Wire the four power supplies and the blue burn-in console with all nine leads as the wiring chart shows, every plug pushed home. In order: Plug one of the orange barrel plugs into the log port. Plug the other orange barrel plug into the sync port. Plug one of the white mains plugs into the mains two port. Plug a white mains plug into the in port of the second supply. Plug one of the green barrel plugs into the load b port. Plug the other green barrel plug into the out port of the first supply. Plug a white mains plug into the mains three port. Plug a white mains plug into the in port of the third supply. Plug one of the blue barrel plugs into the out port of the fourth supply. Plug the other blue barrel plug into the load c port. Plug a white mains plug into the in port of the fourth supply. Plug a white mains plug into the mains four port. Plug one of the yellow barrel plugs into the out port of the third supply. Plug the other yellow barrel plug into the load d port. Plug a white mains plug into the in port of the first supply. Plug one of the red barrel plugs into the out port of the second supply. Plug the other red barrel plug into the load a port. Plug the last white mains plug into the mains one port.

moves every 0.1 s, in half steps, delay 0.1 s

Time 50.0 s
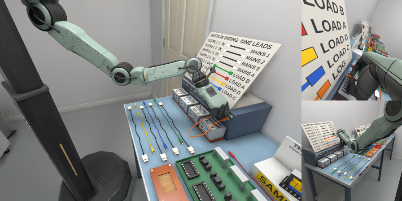C532 R575611387522597507537498407000t522542629i525566631m508555576r487552567e463568424

R504500502
R508496509500502500500i505478484
R513494515500504500500
R518496518499504498500
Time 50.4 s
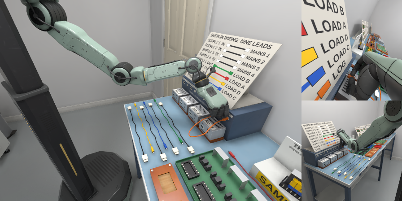C532 R575611387522597507537498407000t522543628i525566631m508555576r487552567e464568424

R520496520499504498500
R523496520
R520498520500502500500t503522487
R520498520
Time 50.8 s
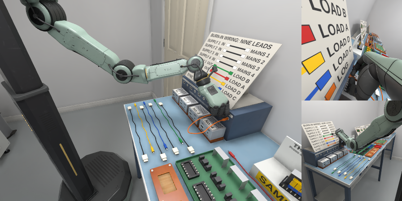C532 R577610388522597505533498406000t521543628i525566631m508555576r487552567e466566425

R520498517
R512500511500496500500
R507500505
R505500503
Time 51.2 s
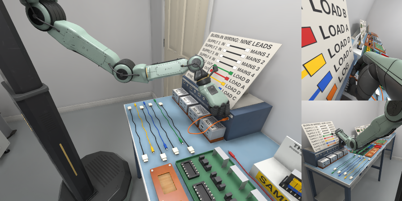C532 R577610388522597506533498406000t520543628i525566632m508555576r487552567e466565425

hold
R507500505
hold
Rt503515492i503484490
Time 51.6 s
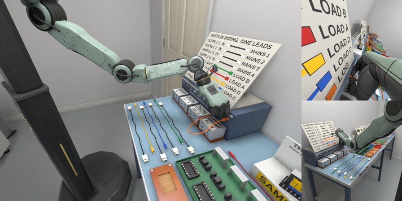C532 R577610388522597506533498406000t520543628i525566632m508555576r487552567e466566425

R503500503t501504498i501496498
R500498503t500499500i499500500
R500498503500498500500i499501500
R500494503t500499500i500501500
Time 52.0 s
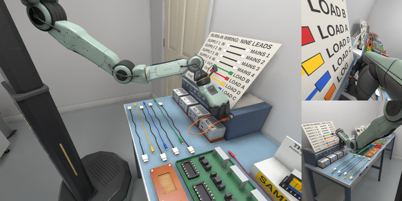C532 R577610388522597506534498406000t521542629i525567632m508555576r487552567e466566425

R494480502500498500500t500499500
R487468506500494500500t500496500i500503499
R473466515502484499500t500493500i499509499m500499505r500498505
R461468523502476499500t501490502i499511499m500498509r500497507
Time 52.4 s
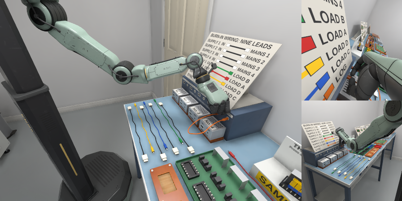C532 R576606389522597506536498407002t521541628i525569632m508555576r487552567e464568425

R454476529502472499500t501492500i499509499m500498509r500498509
R450486537502468499500t501496500m500500507r500499507
R447498543503464497500t501500499m500500505r500500505
R447510546504464499500
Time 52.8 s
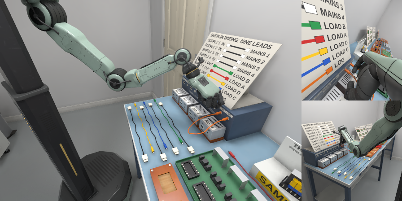C532 R566600396522597512555498416016t522531629i523580630m508552586r487549577e454578425

R448520547503464500500
R449524549504462499500r500500501
R451526550504462499500
R451526550504464499500
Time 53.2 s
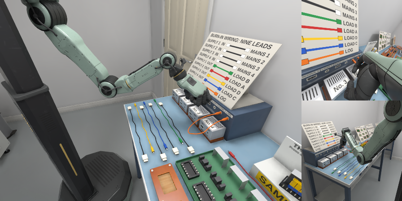C532 R554604406519596519576498435016t522532628i523581630m508552589r487549579e442588426

R449528551504464499500
R449528551504464502500m500500501
R451526550504464502500
R451526550506464500500
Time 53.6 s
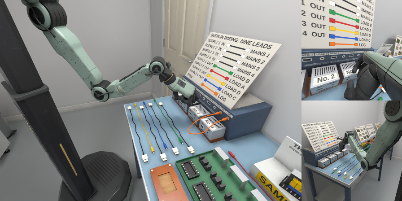C532 R543609418513596525591498458016t522532628i523581630m508552589r487549580e430594428

R449528549506464500500
R449528549504462502500
R451528550504462502500
R452528552506464500500
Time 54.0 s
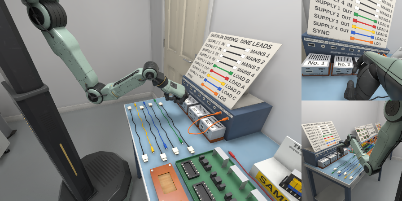C532 R531615429505595530599499485016t522532628i523581630m508552590r487549580e422598429

R452532549506464500500
R453532546504464502500
R456532543504466502500
R459534541504468502500
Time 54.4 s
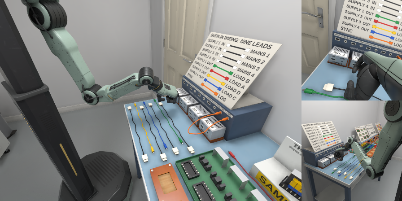C532 R520621440497594533599499513016t522532628i523581630m508552590r487549580e415600431

R466538531503474503500
R477534522503482503500
R489520512
R497506503
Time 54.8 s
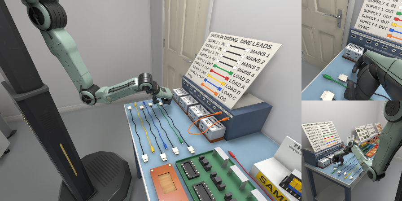C532 R513629448489594533595500532016t522532628i523581630m508552590r487549580e411601432

R500500500500500500500
R500500500
R501504502
R503514510500496500500
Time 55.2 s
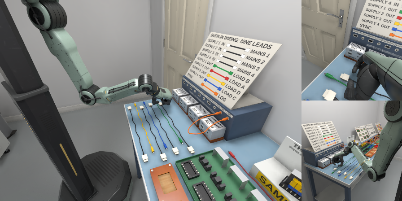C532 R512630448488594533594500533016t522532628i523581630m508552590r487549580e411601432

R503522519502494499500
R503528516502496499500
R502530511500498500500
R501524507500498500500
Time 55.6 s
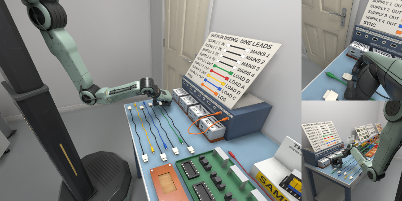C532 R513635451488594533593500536016t522532628i523581630m508552590r487549580e411601432

R500516503
R500506500
hold
hold
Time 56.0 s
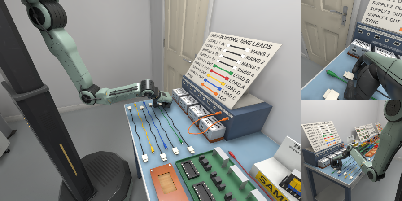C532 R513638452487594533593500537015t523532628i523581630m508552590r487549580e411601433

Rt499500501
Rt499501501i500498500
Rt499504501i500495500
hold
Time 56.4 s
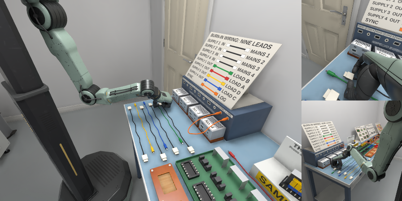C532 R513638452487594533593500537014t523533628i523580630m508552590r487549580e411601433

R500504500t500504500i501495500
Ri501495500
Rt500499500i500499500
Rt500507497i501491496m500500498r500500498
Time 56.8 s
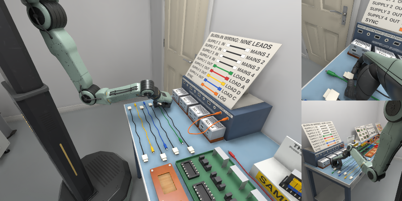C532 R513638452487594533593500536009t523536628i524575631m508552590r487549580e411601433

Rt501517493i503483491m500499496r500500496
R500498503t502523489i504478487
R501484507500502500500t502523489m500500496r500500497
R502470517500506500500i504478487m500500496r500500497
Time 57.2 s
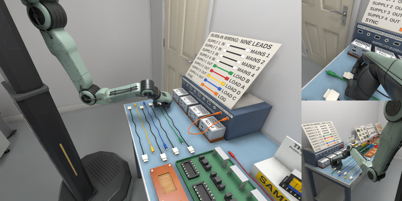C532 R513637452487594533593500536006t523537628i526573631m508551586r487549576e411601433

R500462537500516500500m500500496r500500497
R500462558500524500500i503477486m500500496r500501497
R501466578499528498500t503523488m500500496r500501497
R503470590499532498500
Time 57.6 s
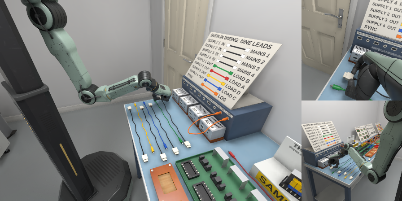C532 R514629462492594534597500523007t522537629i524574631m508552580r487549572e408602435

R504470594500536500500m500501497r500501497
R503468590500536500500
R503462571502536499500
R505456549502536499500m500501498r500501498
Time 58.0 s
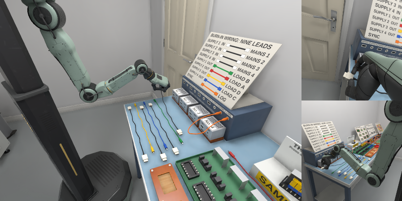C532 R515622482502594534600500496007t522537629i524574631m508553577r487551569e406603441

R507448518500536500500
R511440491500536500500
R513440475500534500500
R517444467501534502500
